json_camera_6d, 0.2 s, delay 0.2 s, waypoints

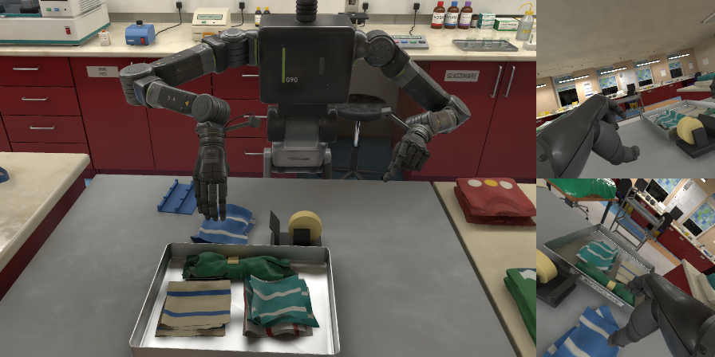R -109 60 1076, 6 88 47, 0 47 -88, 88, tips 15 -5 125, 21 98 126, 4 98 125, -13 99 122, -27 97 106. L 299 -11 1110, -54 83 -16, 2 21 98, 37, tips 15 -11 124, 15 -83 125, 7 -43 74, -10 -40 66, -21 -39 59. Base. Camera 1520, 0 -86 -51
{"right": {"position": [-0.109, 0.060, 1.076], "rotation": [0.998, -0.050, -0.029, -0.002, 0.471, -0.882], "gripper": 0.088, "thumb": [0.015, -0.005, 0.125], "index": [0.021, 0.098, 0.126], "middle": [0.004, 0.098, 0.125], "ring": [-0.013, 0.099, 0.122], "little": [-0.027, 0.097, 0.106]}, "left": {"position": [0.299, -0.011, 1.110], "rotation": [-0.841, -0.526, 0.130, 0.023, 0.205, 0.978], "gripper": 0.037, "thumb": [0.015, -0.011, 0.124], "index": [0.015, -0.083, 0.125], "middle": [0.007, -0.043, 0.074], "ring": [-0.010, -0.040, 0.066], "little": [-0.021, -0.039, 0.059]}, "base": [0.000, 0.000, 0.000]}

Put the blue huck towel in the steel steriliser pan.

{"right": {"position": [-0.107, 0.061, 1.116], "rotation": [1.000, -0.018, -0.020, -0.009, 0.490, -0.871], "gripper": 0.090, "thumb": [0.015, -0.005, 0.125], "index": [0.021, 0.099, 0.126], "middle": [0.004, 0.099, 0.125], "ring": [-0.013, 0.100, 0.122], "little": [-0.028, 0.100, 0.105]}, "left": {"position": [0.299, -0.011, 1.110], "rotation": [-0.839, -0.530, 0.127, 0.026, 0.194, 0.981], "gripper": 0.037, "thumb": [0.015, -0.011, 0.124], "index": [0.015, -0.082, 0.125], "middle": [0.007, -0.043, 0.074], "ring": [-0.010, -0.040, 0.066], "little": [-0.021, -0.039, 0.060]}, "base": [0.000, 0.000, 0.000]}
